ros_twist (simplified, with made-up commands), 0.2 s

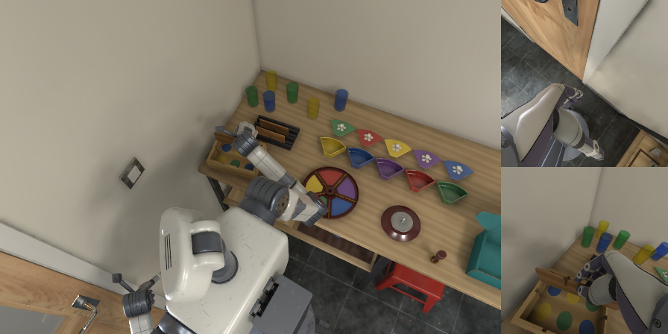R 399 -494 155, 41 9 -91, 21 -98 0, 0, tips 16 38 124, 28 51 125, 1 52 124, -10 40 59, -19 35 60. L 356 129 96, 12 -71 -70, -34 -69 64, 96, tips 15 12 123, 21 -106 124, 4 -106 125, -13 -107 122, -28 -104 102. Base. Camera -182 72 1430, 32 -33 -89, -84 -53 -10

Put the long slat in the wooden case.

right_twist: {linear: {x: 0.016, y: 0.055, z: -0.064}, angular: {x: 0.00, y: 0.00, z: 0.00}}
right_gripper: {position: 0.000}
right_thumb: {thumb_x: 0.000, thumb_y: 0.000, thumb_z: 0.000}
right_index: {index_x: 0.000, index_y: 0.000, index_z: 0.000}
right_middle: {middle_x: 0.000, middle_y: 0.000, middle_z: 0.000}
right_ring: {ring_x: 0.000, ring_y: 0.000, ring_z: 0.000}
right_little: {little_x: 0.000, little_y: 0.000, little_z: 0.000}
left_twist: {linear: {x: 0.000, y: 0.000, z: 0.000}, angular: {x: 0.00, y: 0.00, z: 0.00}}
left_gripper: {position: 0.096}
left_thumb: {thumb_x: 0.000, thumb_y: 0.000, thumb_z: 0.000}
left_index: {index_x: 0.000, index_y: 0.000, index_z: 0.000}
left_middle: {middle_x: 0.000, middle_y: 0.000, middle_z: 0.000}
left_ring: {ring_x: 0.000, ring_y: 0.000, ring_z: 0.000}
left_little: {little_x: 0.000, little_y: 0.000, little_z: 0.000}
cmd_vel: {linear: {x: 0.000, y: 0.000}, angular: {z: 0.00}}
